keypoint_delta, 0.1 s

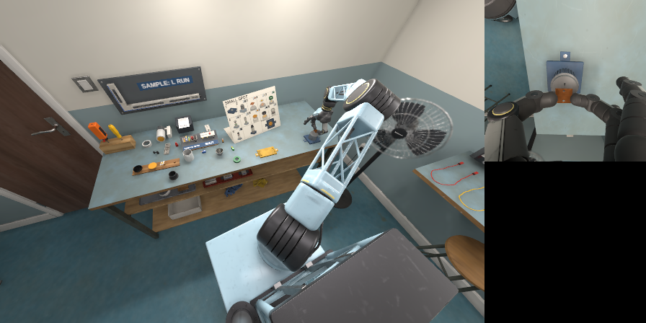R 528 775 885, 1 100 0, -29 0 96, 20, tips 0 -25 157, 30 100 173, 0 19 160, -30 101 174. Base. Camera 857, 0 79 62, 100 0 0

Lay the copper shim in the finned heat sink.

R492504498496501515505501486t500502499i500500500m500496498r500500500 B500500500
